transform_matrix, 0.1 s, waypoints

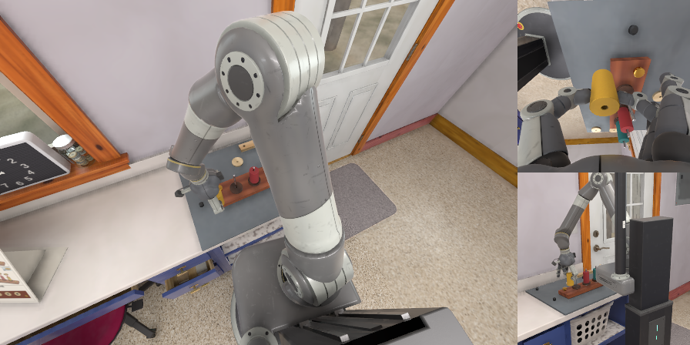R 410 200 945, 6 -16 -98, 99 11 4, 36, tips 0 -31 158, 30 102 174, 0 29 159, -30 100 175. Base. Head -15 56. Camera 9 138 1661, 55 -14 -82, -25 -97 0
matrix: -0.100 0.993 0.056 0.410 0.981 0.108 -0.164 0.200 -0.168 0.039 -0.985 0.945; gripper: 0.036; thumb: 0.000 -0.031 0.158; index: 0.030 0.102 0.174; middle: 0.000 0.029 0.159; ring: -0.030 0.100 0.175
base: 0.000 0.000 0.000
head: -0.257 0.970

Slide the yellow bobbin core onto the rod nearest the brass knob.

matrix: -0.100 0.993 0.055 0.436 0.981 0.107 -0.163 0.172 -0.168 0.038 -0.985 0.976; gripper: 0.021; thumb: 0.000 -0.023 0.155; index: 0.030 0.101 0.174; middle: 0.000 0.016 0.154; ring: -0.030 0.099 0.175
base: 0.000 0.000 0.001
head: -0.255 0.970
